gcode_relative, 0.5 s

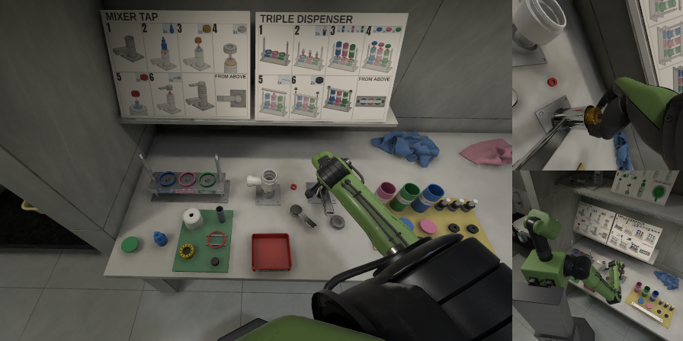R 458 -452 119, -5 -49 -87, 99 -12 1, 18, tips 15 24 124, 15 70 125, 6 43 71, -10 41 63. Base. Head -25 53. Camera 119 -31 787, 55 -25 -80, -42 -91 0

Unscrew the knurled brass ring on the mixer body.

G91 G1 X-2.6 Y0.9 Z-2.3 A-26.5 B1.6 C46.9 S2.2
M100 (thumb) -0.3 -0.6 1.0
M100 (index) 0.0 1.1 0.8
M100 (middle) 0.1 0.1 -4.2
M100 (ring) 0.0 0.1 -3.8
